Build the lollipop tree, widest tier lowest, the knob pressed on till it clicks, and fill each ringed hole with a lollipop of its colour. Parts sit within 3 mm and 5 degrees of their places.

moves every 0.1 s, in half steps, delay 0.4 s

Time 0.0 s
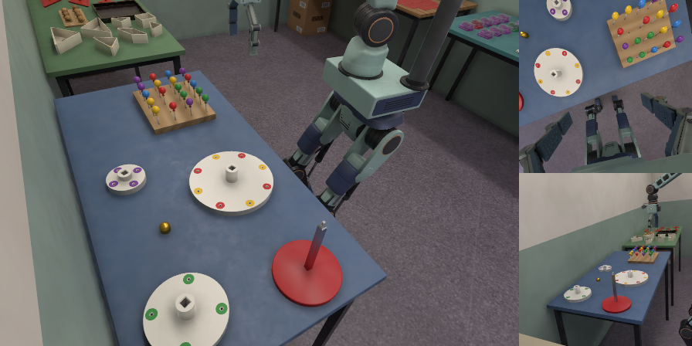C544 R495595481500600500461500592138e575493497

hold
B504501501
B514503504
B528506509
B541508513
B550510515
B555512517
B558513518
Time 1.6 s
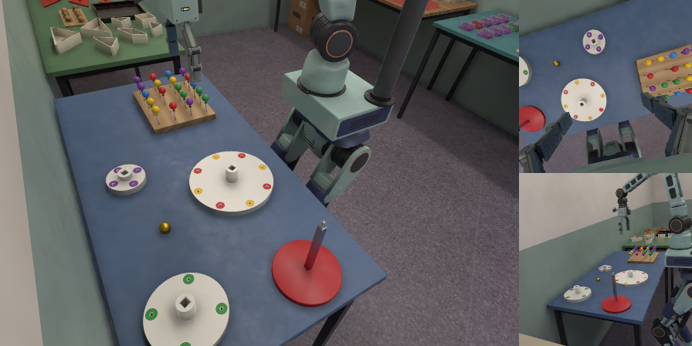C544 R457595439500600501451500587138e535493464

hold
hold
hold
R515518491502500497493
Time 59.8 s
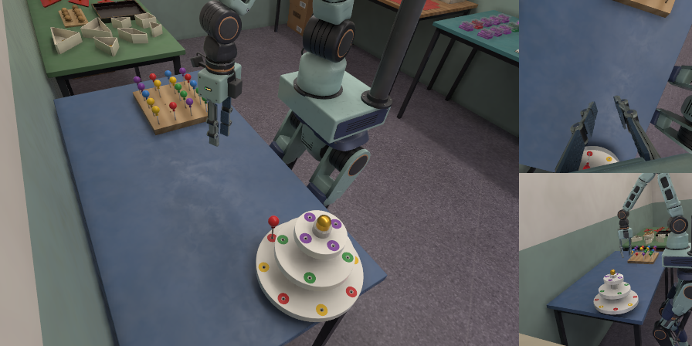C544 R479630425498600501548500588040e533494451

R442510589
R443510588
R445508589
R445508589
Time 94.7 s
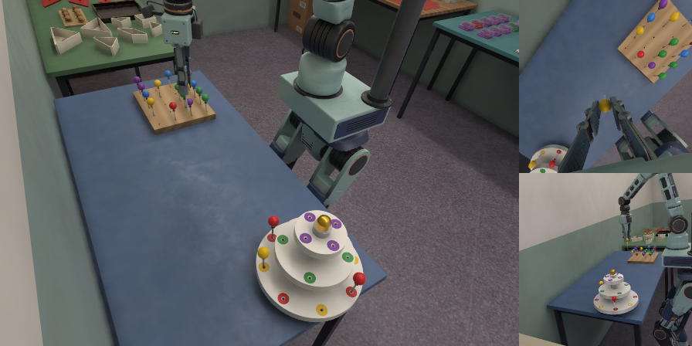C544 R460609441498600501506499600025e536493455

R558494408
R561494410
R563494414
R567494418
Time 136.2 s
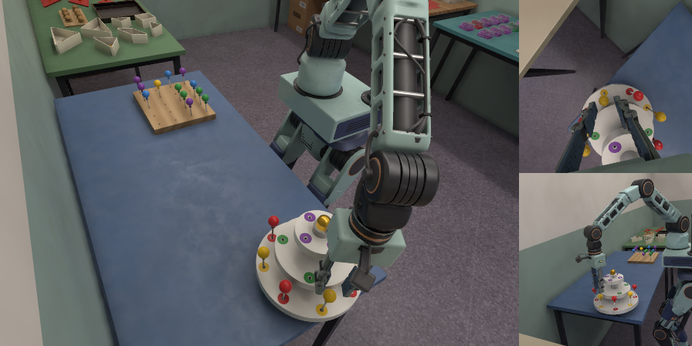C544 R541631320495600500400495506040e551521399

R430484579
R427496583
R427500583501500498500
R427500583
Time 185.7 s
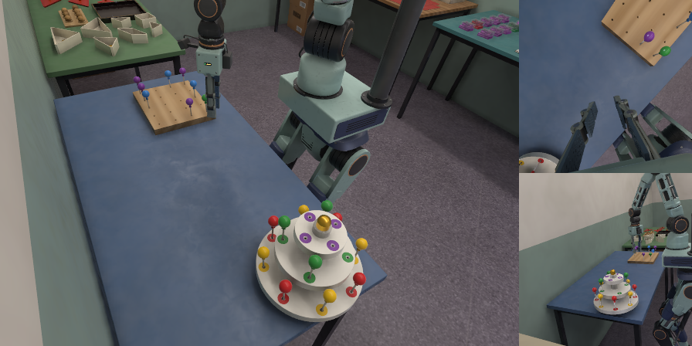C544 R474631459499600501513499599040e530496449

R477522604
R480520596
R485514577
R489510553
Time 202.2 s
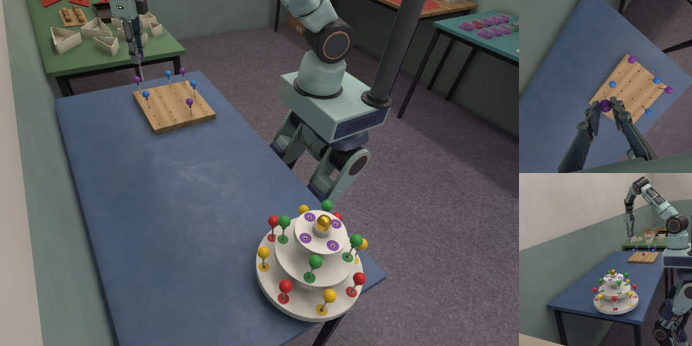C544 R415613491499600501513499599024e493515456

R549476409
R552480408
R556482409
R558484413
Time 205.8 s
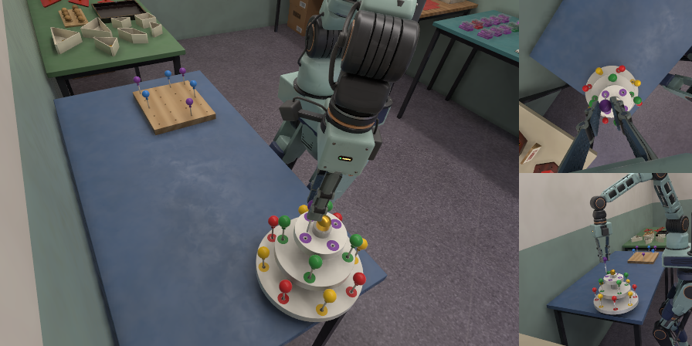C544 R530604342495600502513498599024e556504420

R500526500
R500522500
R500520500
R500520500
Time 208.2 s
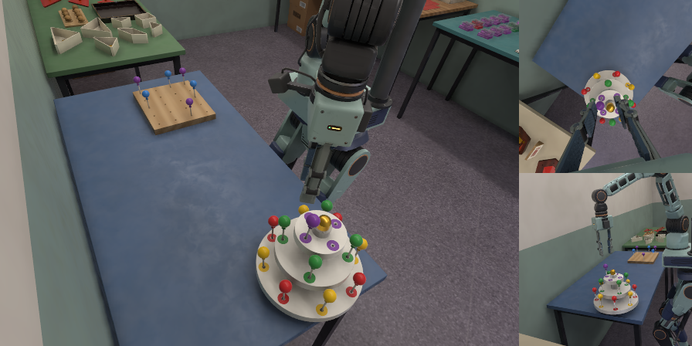C544 R524596351497600502513499599041e553499429

R443528582
R441530584
R441530584
R443528582
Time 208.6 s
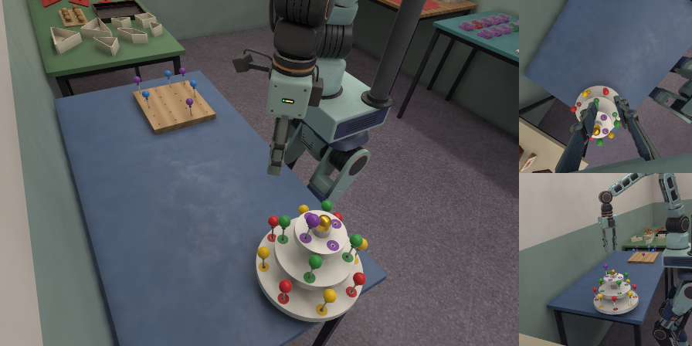C544 R511601370498600502513499599041e549495440

R443528585500500500500
R447528583
R446530585
R447528586
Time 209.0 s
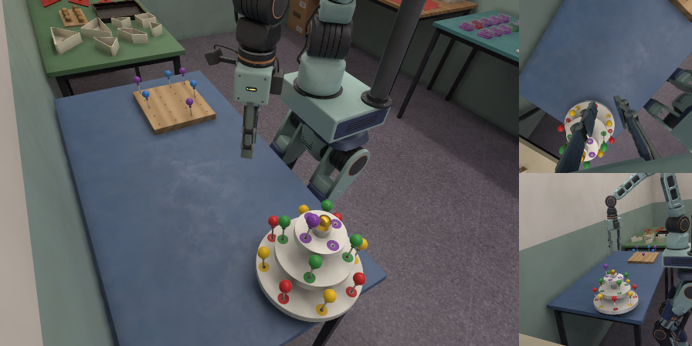C544 R497607388498600502513498599041e546493447

R449528587
R452528587500502500500
R454530591
R457530593e481504492
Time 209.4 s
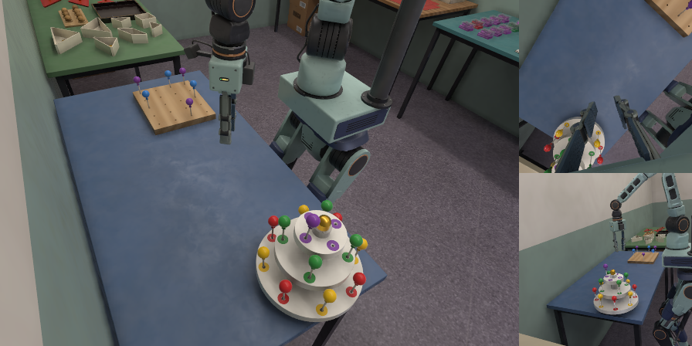C544 R486614407499600501513499599041e543493451

R460528593e479504488
R461528594
R461530594
R464530594
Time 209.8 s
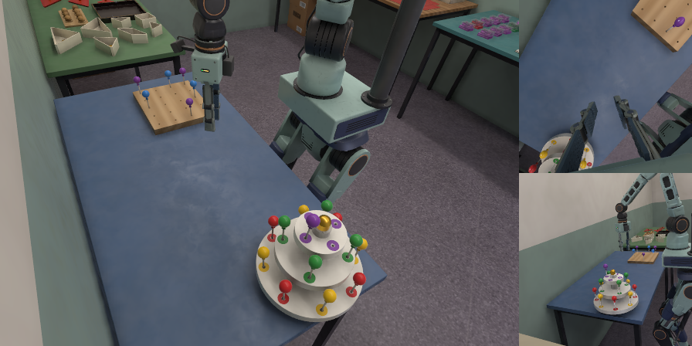C544 R475620427499600501514500599041e539493451

R467528594
R466528598500500500500
R466528595
R466528595
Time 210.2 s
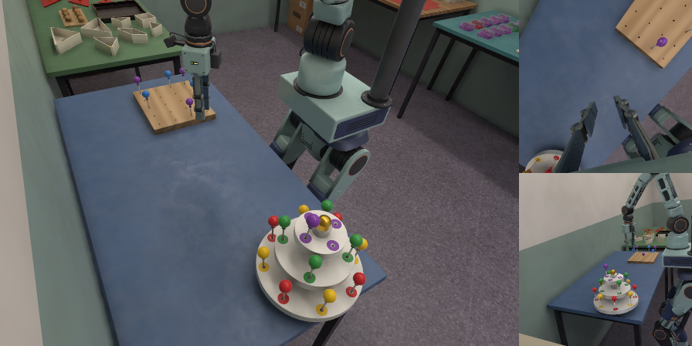C544 R467627448499600501514499599041e531495449

R467528594
R466528595
R468528592
R469526588
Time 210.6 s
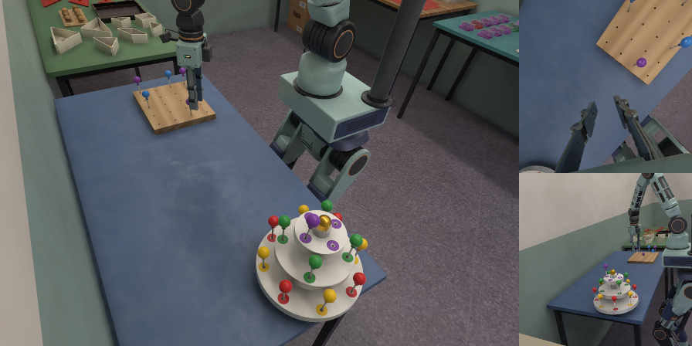C544 R460633469500600500514500599041e518499450

R477520568
R484514546
R493506522
hold
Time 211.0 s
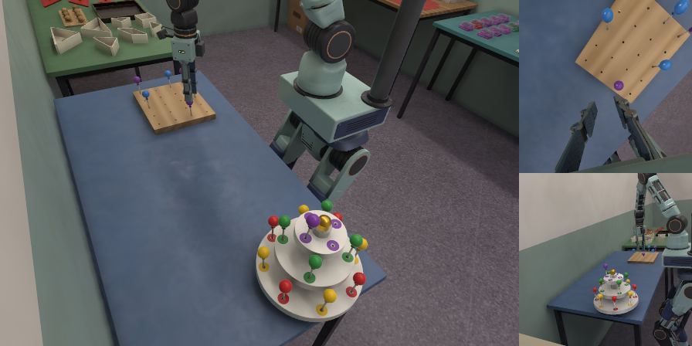C544 R452639489500600500514500599041e504505457

hold
R500500500501500498500
hold
R500508500
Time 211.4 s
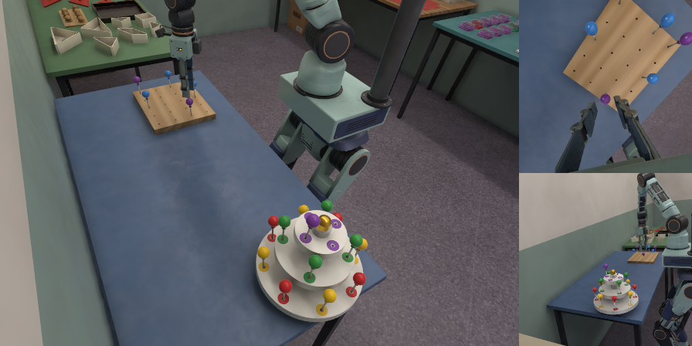C544 R450641496500600500514500599041e500508460

R501522498
R501534498
R500538500
R500536500
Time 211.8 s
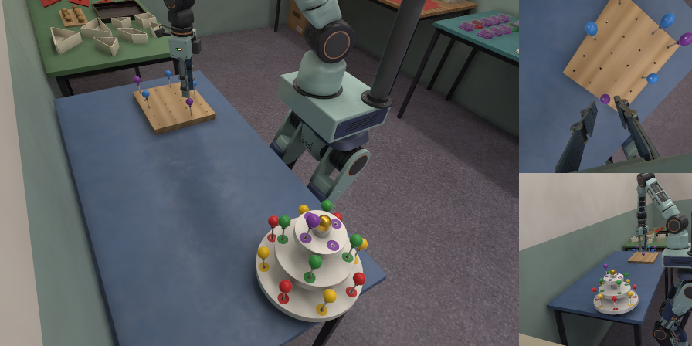C544 R450641496500600501514499599041e500508459

R500530500
R500520500e486512499
R500508500e494506498
R500502500e498502499
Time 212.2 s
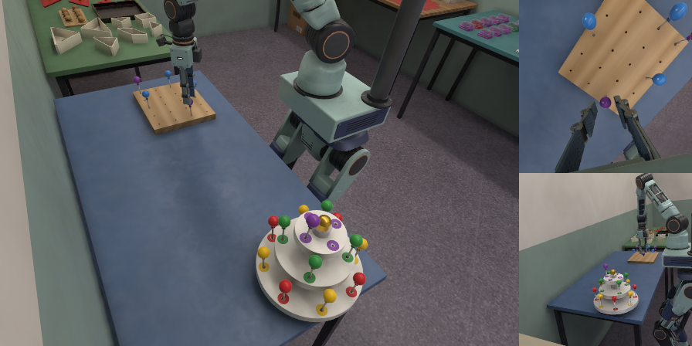C544 R450649496500600501514499599041e495512461

hold
R500500500500500500481
hold
hold
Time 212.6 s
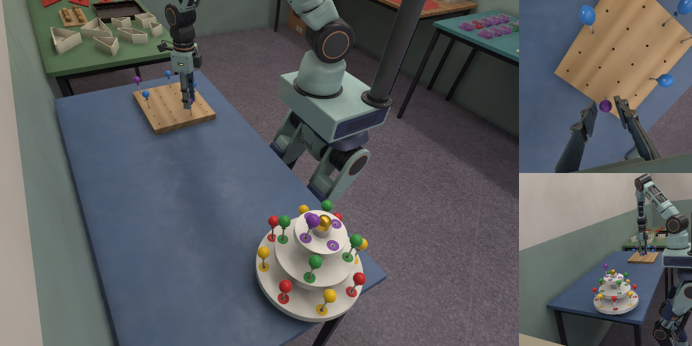C544 R450652496500600501514499599041e493513460

hold
hold
hold
R500486500500500500496
R500462500
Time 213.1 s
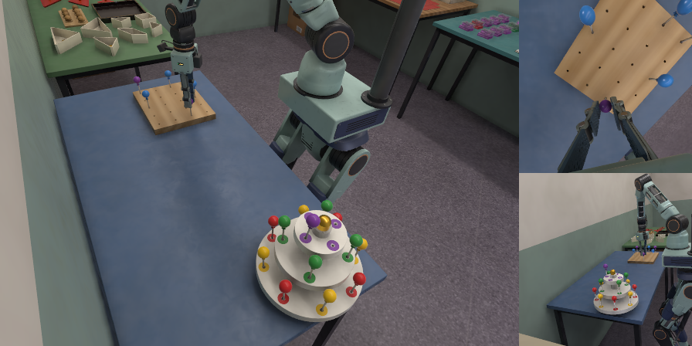C544 R450652496500600501514499599024e493513460

R506446487
R514444466
R524450440
R534464418500500500500
R538474403
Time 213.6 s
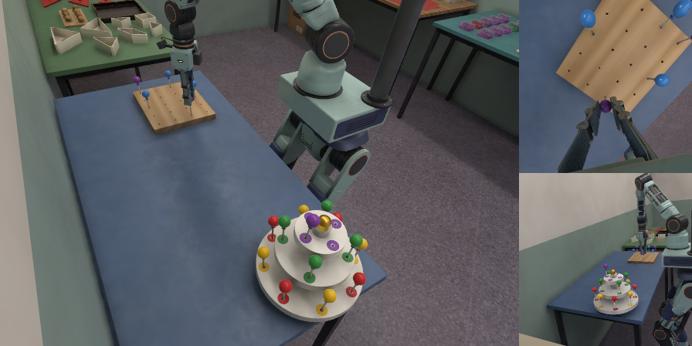C544 R450647495500600501514499599024e498510459

R541478400
R540478401
R543476401500500500500
R543476401
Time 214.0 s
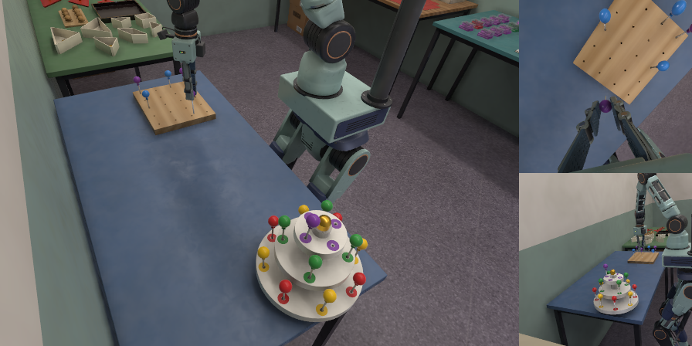C544 R456637481499600501514499599024e512501452

R541478403
R544478402
R544476402
R546476404
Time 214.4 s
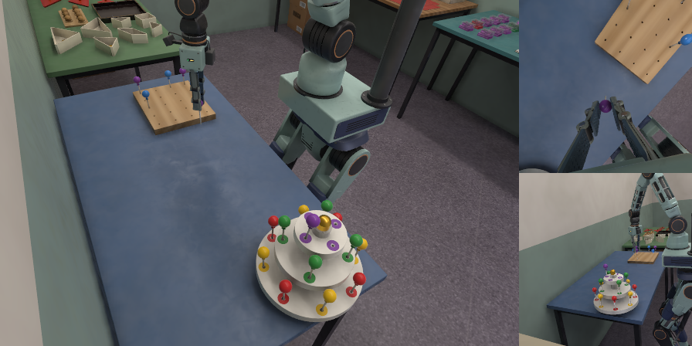C544 R466632458498600502514498599024e527496449

R547476402499502502500e539494503
R548476403
R552478408
R555476408
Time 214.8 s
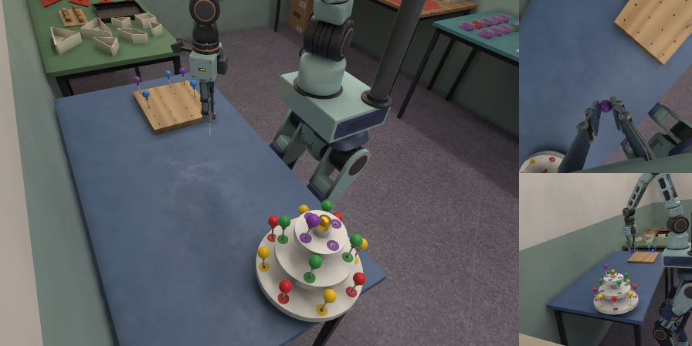C544 R475627437498600502514498599024e537494450

R559476409
R562476412
R564476413
R565478414500500500500
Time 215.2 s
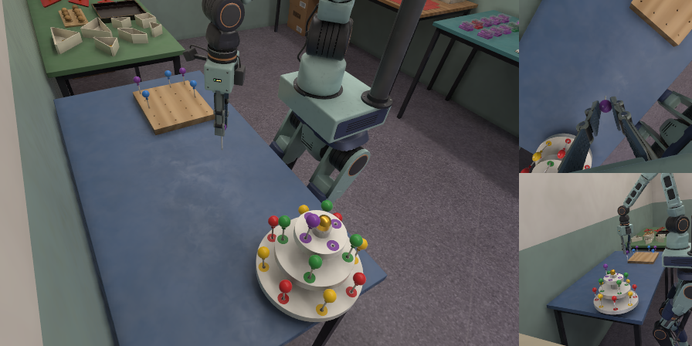C544 R486621416497600502515498599024e544493450

R567478415
R569478417
R567478418
R569476417
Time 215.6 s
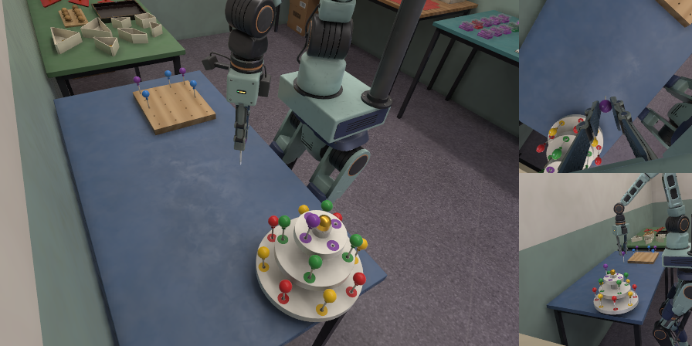C544 R500616397497600502515498599024e547493448

R567478418
R567478418e527514460
R565478421499500502500
R555480434
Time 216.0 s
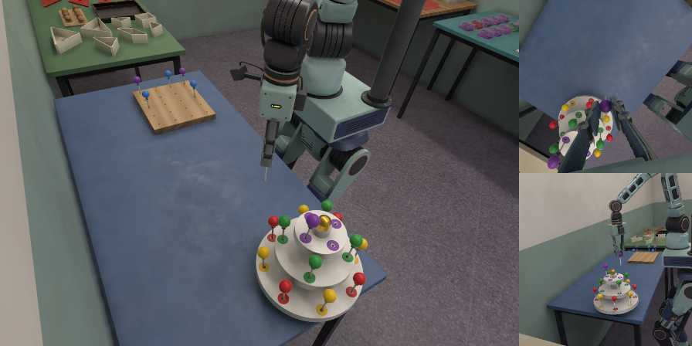C544 R515611378496600503515498599024e551494442

R540486450
R525492469
hold
hold
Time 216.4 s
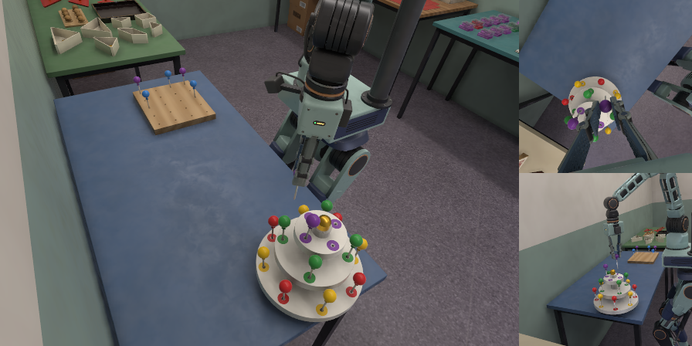C544 R530606361495600503515498599024e557497433

R499500502
hold
R500506500
R500518500
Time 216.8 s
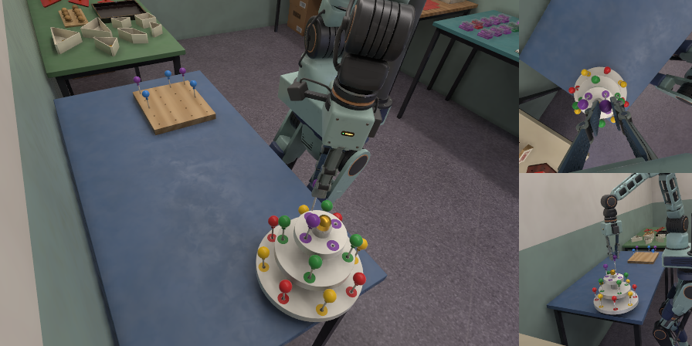C544 R534605355496600502515498599024e557498431

R500526500
R498524499
R500520500
R500518500
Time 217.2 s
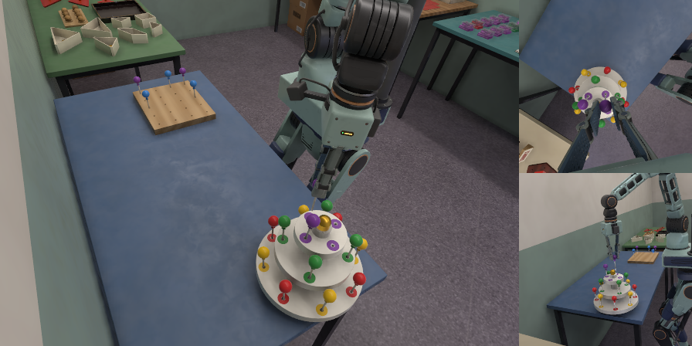C544 R534605355496600502515499599024e558499431

R499520502
R499520502
R500514500
hold
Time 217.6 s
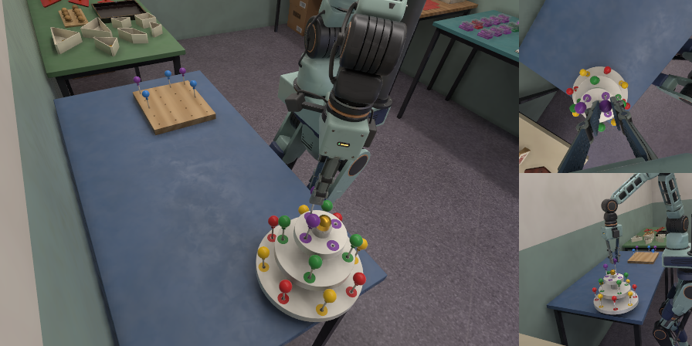C544 R534611355496600502515499599024e558500428

hold
hold
hold
R500500500501500498516
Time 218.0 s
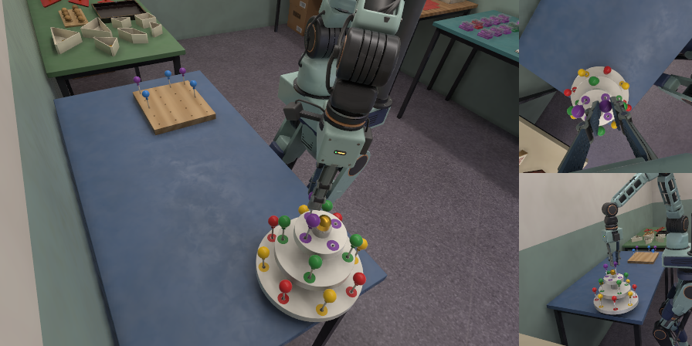C544 R534614355496600502515499599024e558500427

hold
hold
hold
R500496500
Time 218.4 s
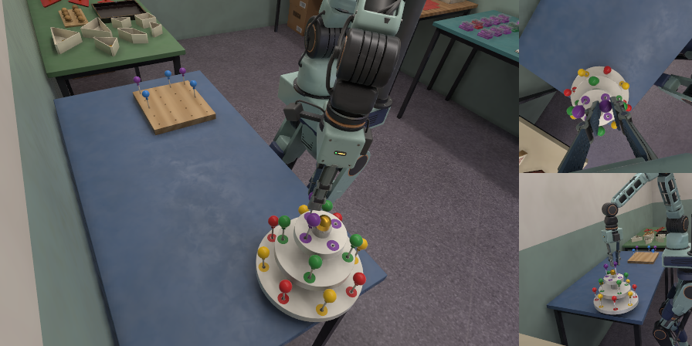C544 R534614355496600502515498599024e558500427

R501474498
R500448500
R490426510
R473418522498500499500
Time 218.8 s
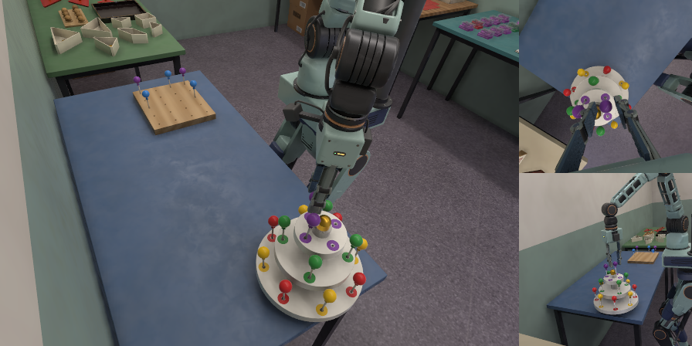C544 R534614355496600503515498599040e558500427

R448438543
R429468561
R418496568
R417514570
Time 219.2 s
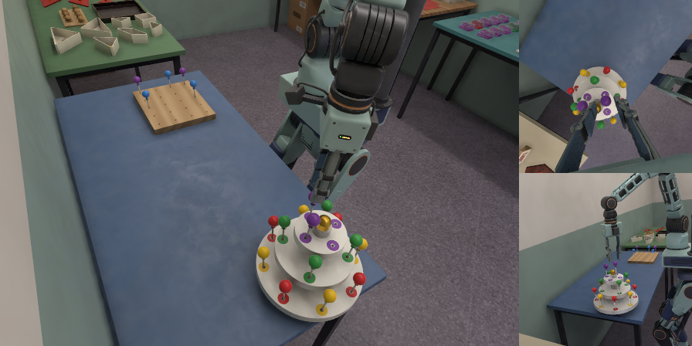C544 R533602356496600502515498599040e556497435

R417524570
R416524571
R420524569
R421524570
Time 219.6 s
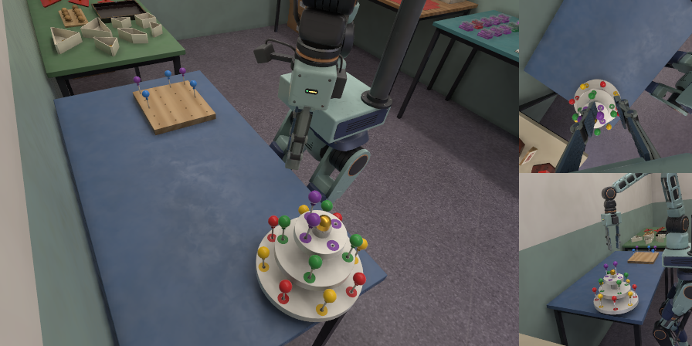C544 R517596369497600501515499599040e551494445

R422524573500500500500
R422524576
R428524578
R428524581
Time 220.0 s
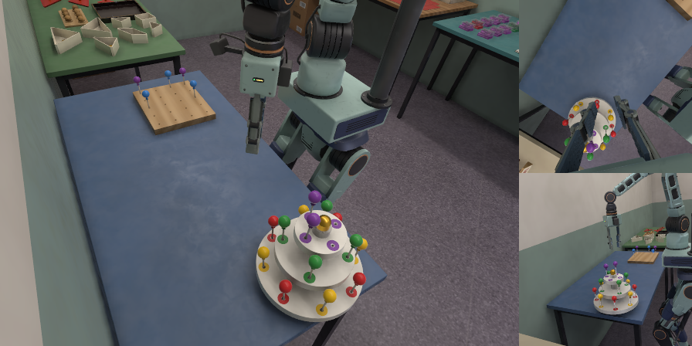C544 R499601385498600502515499599040e547493448

R430524585e483504489
R436524584
R437524586
R438524588
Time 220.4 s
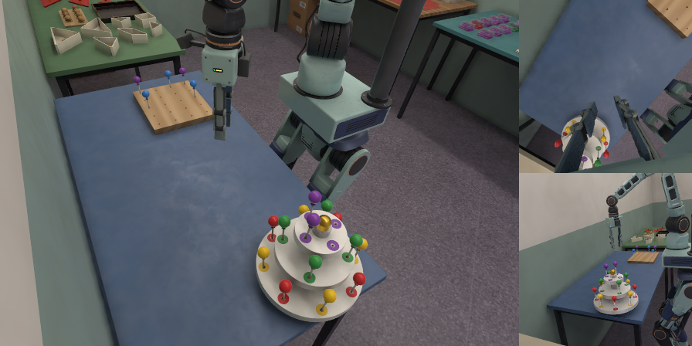C544 R482607402498600501514499599040e543493449

R439524590500502500500
R442524589
R442524589
R442524589
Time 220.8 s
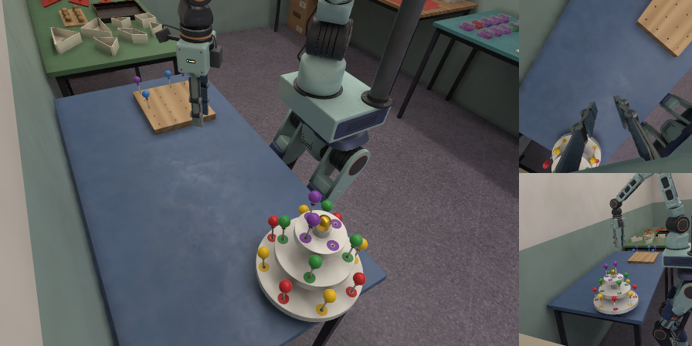C544 R468612421498600501515499599040e537494446

R441524591
R442524589
R439524590
R439524590
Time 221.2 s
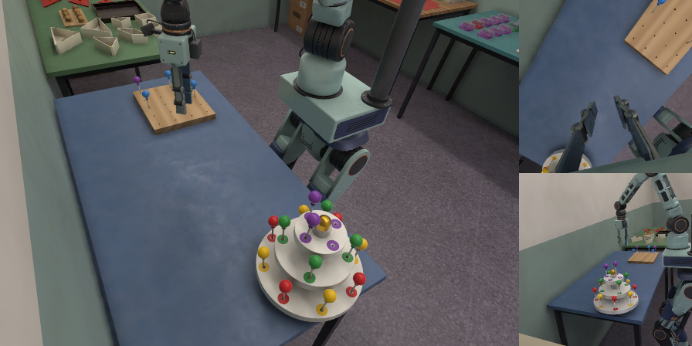C544 R455617441499600501515500599040e526498444

R441524588500500500500
R441522591e428540517
R441524591e431542522
R439524590502500501500
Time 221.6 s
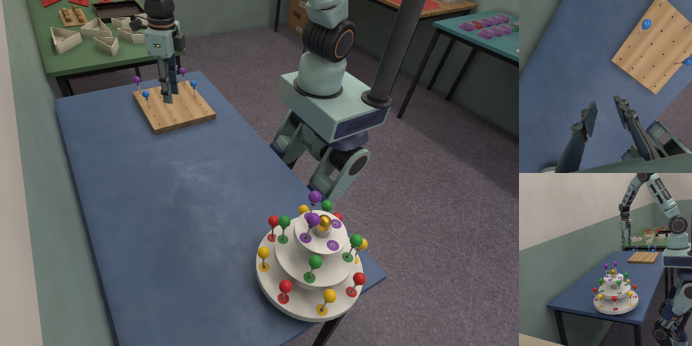C544 R442623461499600501515499599040e511504445

R439524590
R441524591
R441524591
R439524590
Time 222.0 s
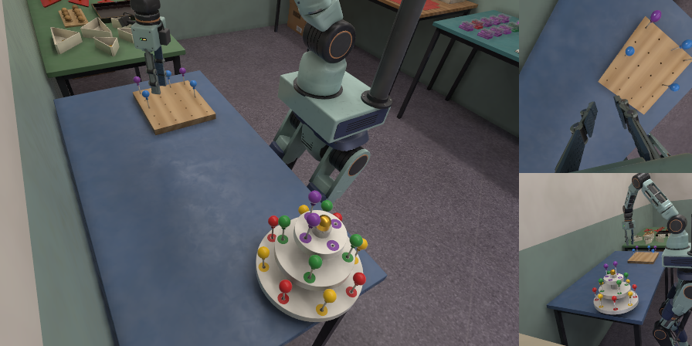C544 R428628481500600501515499599040e495513451

R441522588
R439524590
R443524588500500500500
R446522582
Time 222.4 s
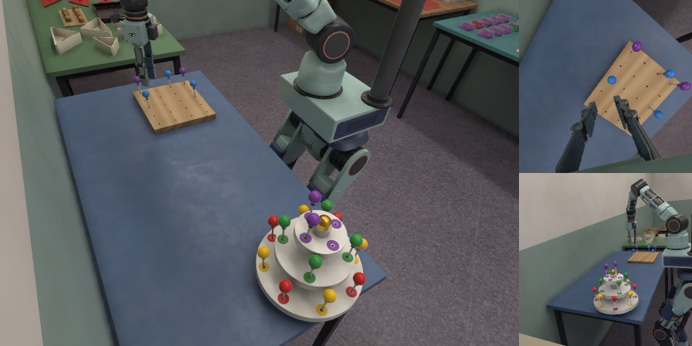C544 R415634501500600501515499599040e482526462

R456516565
R470510545
R483504522
hold
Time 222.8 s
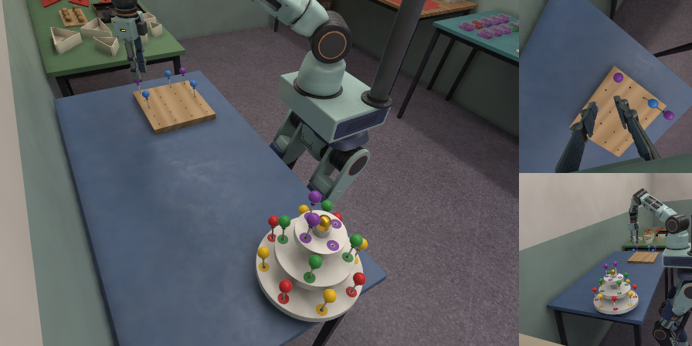C544 R402639520501600500515499599040e471543478

hold
hold
hold
hold
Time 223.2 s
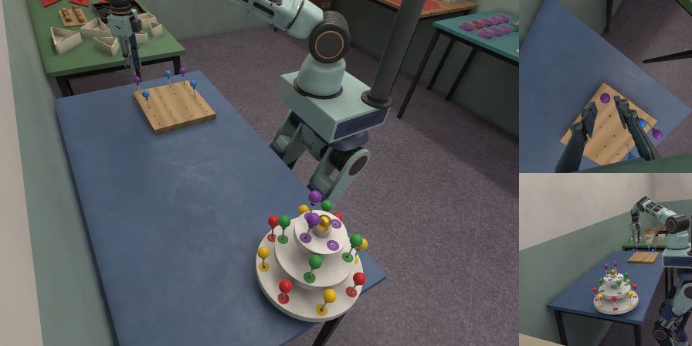C544 R397641528501600500515499599040e470550484

R500514500
R500530500
R500540500
R501540498
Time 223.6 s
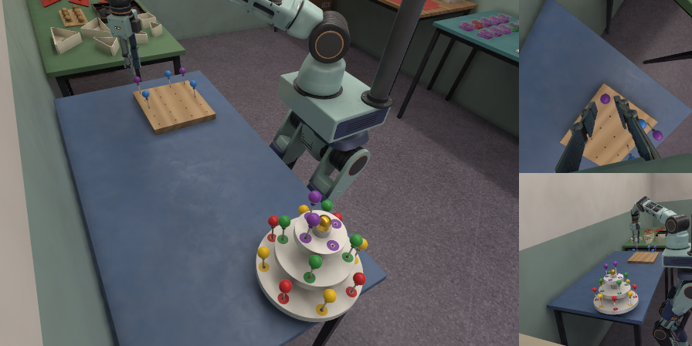C544 R397641528501600501515499599040e470550484

R500534500
R500526500
R502514501
R500504500
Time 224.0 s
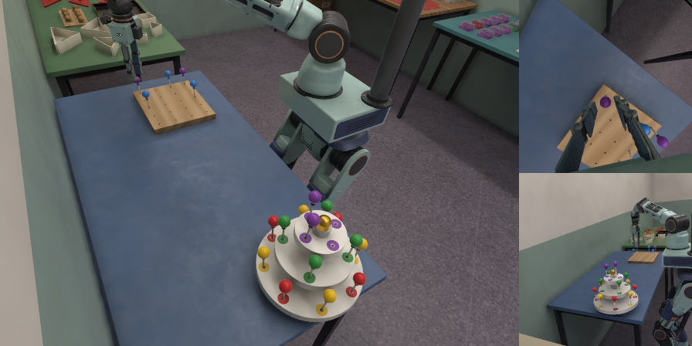C544 R397648528501600501515499599040e469553484

hold
R500500500500500500481
hold
hold
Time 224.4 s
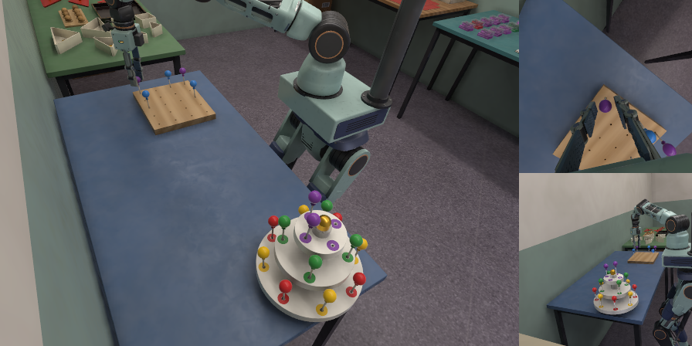C544 R397652528501600501515499599040e468555484

hold
R500496500
R500476500e502490491
R501452498500500500496
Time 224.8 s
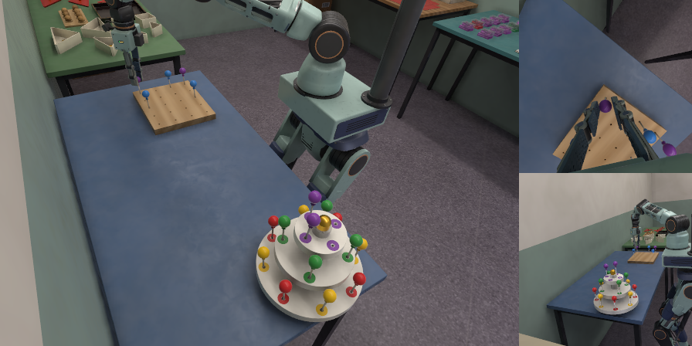C544 R397652528501600501515499599025e468555484

R505428491
R513414480
R525416459500500500500
R535430436
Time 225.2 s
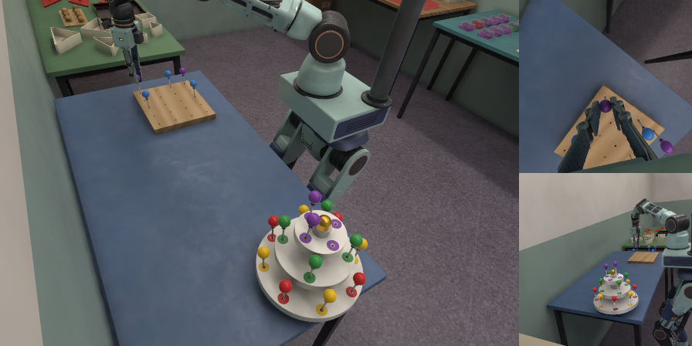C544 R397647528500600501515499599024e469552483

R545448421
R550462414
R551472413e547438430
R552478411
